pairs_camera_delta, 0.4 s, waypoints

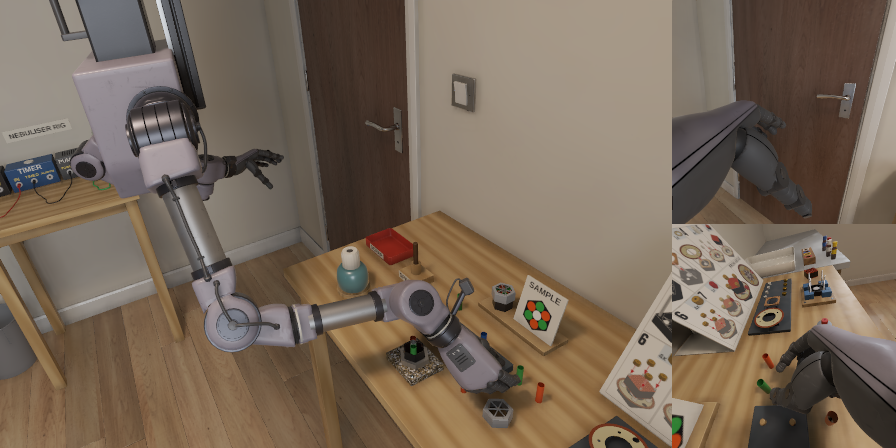R 309 268 873, 68 39 62, 28 64 -72, 12, tips 15 27 124, 22 65 126, 5 43 74, -11 40 66, -27 38 59. L -195 -166 1515, 82 45 36, -18 80 -58, 96, tips 15 12 123, 26 -105 124, 5 -106 125, -16 -106 122, -40 -102 103. Base. Camera 753, -10 -86 -50

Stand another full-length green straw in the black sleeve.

R: position x=+30 y=+4 z=+19 rotation rx=-0.1 ry=+0.0 rz=+0.0 grip=+1 thumb thumb_x=+0 thumb_y=+0 thumb_z=+0 index index_x=+0 index_y=+0 index_z=+0 middle middle_x=+0 middle_y=+0 middle_z=+0 ring ring_x=+0 ring_y=+0 ring_z=+0 little little_x=+0 little_y=+0 little_z=+0 | base forward=+0 left=+0 turn_left=+0.0
